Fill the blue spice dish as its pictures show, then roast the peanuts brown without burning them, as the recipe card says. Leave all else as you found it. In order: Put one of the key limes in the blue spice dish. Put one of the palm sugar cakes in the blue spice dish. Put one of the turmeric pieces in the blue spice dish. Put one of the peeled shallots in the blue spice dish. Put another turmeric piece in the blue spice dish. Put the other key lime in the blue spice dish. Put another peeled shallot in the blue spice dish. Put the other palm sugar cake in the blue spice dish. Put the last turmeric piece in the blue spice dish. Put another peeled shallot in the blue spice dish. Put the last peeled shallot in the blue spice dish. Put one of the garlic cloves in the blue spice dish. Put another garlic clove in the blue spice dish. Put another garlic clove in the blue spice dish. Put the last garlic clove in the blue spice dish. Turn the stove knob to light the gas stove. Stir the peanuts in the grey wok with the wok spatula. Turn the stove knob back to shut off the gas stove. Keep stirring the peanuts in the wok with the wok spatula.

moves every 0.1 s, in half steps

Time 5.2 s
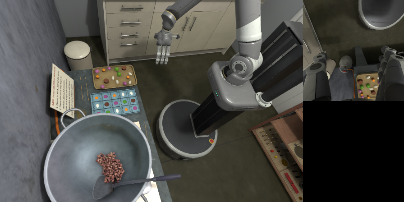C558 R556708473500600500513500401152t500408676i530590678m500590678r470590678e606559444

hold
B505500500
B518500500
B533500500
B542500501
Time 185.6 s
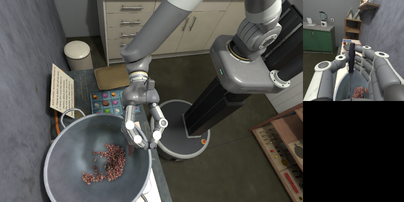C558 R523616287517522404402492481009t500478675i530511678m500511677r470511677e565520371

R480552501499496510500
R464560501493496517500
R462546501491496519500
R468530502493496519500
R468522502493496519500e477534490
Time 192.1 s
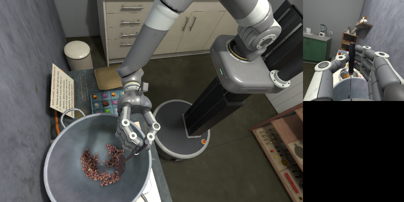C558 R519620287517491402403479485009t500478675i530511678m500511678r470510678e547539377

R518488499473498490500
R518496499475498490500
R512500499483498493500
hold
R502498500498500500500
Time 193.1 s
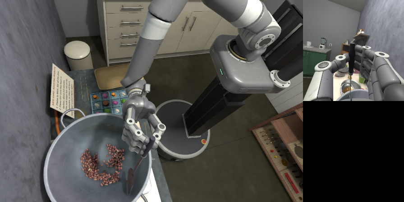C558 R523618286517472406402484487009t500478675i530511678m500511678r470510678e541548382

R486528503505500508500
R470554504507500516500e490532479
R464552503507502518500
R466536498507504518500
R468524498507504520500
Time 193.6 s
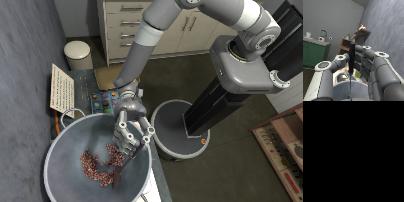C558 R516628287519480404405472487009t500478675i530511678m500511678r470510678e540554378

R468518500507504520500
R466512498507504518500
R466504498509504517500
R470484500509504517500
R472466500511504515500
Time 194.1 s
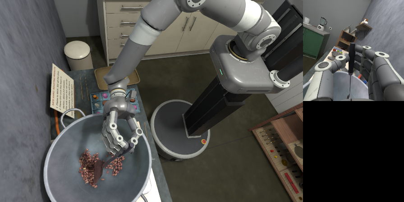C558 R507630286519490402410457487009t500478675i530511678m500511678r470510677e541553375

R470472500513502515500
R468488502513502517500
R466506502513502517500
R472518502511500515500e505504480
R498524502506500504500e501508484
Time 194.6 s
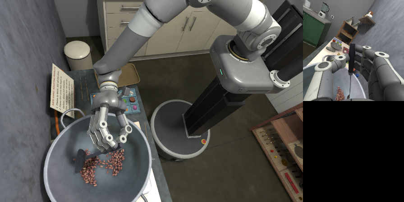C558 R498629287518505402417446482009t500478675i530511678m500511678r470510678e544548371

R524526500503502490500
R536516501501502482500
R540502501499500482500
R538496501501498482500
R536492501501498482500
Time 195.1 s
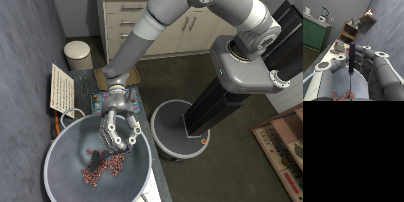C558 R507633287518504402410459482009t500478675i530511678m500511678r470511678e545547371

R534486502501500482500
R534480502501500482500
R530464500505498486500
R524450500509498487500e536444497
R522452500515500487500
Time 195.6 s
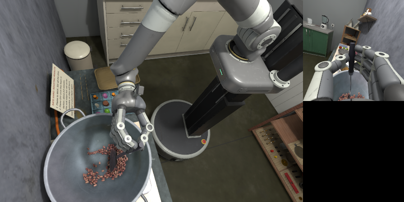C558 R515625287519505402405474480009t500478675i530511678m500511678r470511678e550537372

R524464500519502487500
R524468498519500487500
R524470500519500487500
R524476500519502489500
R518490501515502491500
